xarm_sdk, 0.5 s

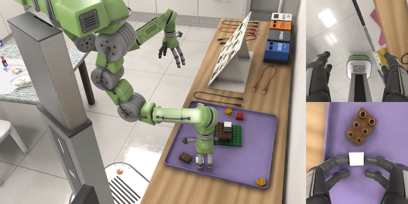R 220 -494 4, 0 0 -100, 72 69 0, 35, tips 19 -25 131, 18 25 131, -18 25 130, -18 -25 131. L 580 51 107, 0 0 -100, 0 -100 0, 126, tips 18 74 147, 18 -74 147, -18 -74 147, -18 74 147. Base. Camera -465 -1054 1068, 48 60 -64, 73 -67 -9
right.set_servo_cartesian([219.8, -493.9, 4.1, 180.0, 0.1, 133.6])
right.set_gripper_position(235)
right.move_thumb(18.5, -25.5, 130.7)
right.move_index(18.4, 25.3, 130.8)
right.move_middle(-18.4, 25.0, 130.4)
right.move_ring(-18.4, -25.4, 130.7)
left.set_servo_cartesian([580.0, 51.0, 107.4, -179.9, 0.1, 0.0])
left.set_gripper_position(850)
left.move_thumb(18.4, 74.0, 146.6)
left.move_index(18.4, -74.1, 146.5)
left.move_middle(-18.4, -74.1, 146.5)
left.move_ring(-18.4, 74.1, 146.5)
base.move(0.0, 0.0, 0.0)

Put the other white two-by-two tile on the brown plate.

right.set_servo_cartesian([219.9, -493.9, 4.2, 180.0, 0.1, 133.6])
right.set_gripper_position(192)
right.move_thumb(18.6, -23.2, 130.4)
right.move_index(18.4, 20.2, 130.3)
right.move_middle(-18.4, 17.2, 130.3)
right.move_ring(-18.4, -17.5, 130.7)
left.set_servo_cartesian([580.0, 51.2, 107.3, -179.9, 0.1, 0.0])
base.move(-0.2, -0.1, 0.0)
